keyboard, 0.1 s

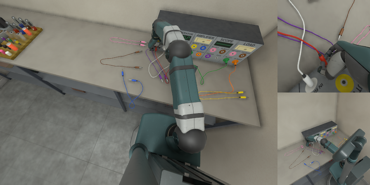R 155 666 707, 58 79 19, -81 57 13, 2, tips 18 35 106, 18 59 108, 7 45 63. Base. Camera 1558, 0 91 41, 100 0 0

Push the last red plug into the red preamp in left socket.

> w4 i1 x2 index -1 0 -1
